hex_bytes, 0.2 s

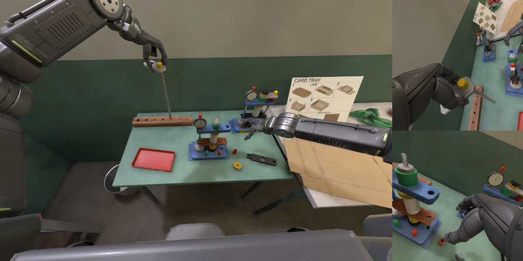R 229 488 394, -35 94 1, -3 -2 100, 58, tips 13 4 104, 17 75 105, 3 75 105, -10 75 102, -23 77 91. L -141 216 485, 0 100 -1, -68 0 -73, 35, tips 13 -15 105, 20 -62 105, 4 -62 105, -8 -36 47, -18 -35 43. Base. Head -3 50. Camera 687, 0 77 64, 100 0 0

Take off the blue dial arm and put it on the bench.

9AE8396A48277C37FF47E8008008008008008008008008008008008008008008008067FF7FF800800800C12800800800800800800800800800800800800800800800800800800800800
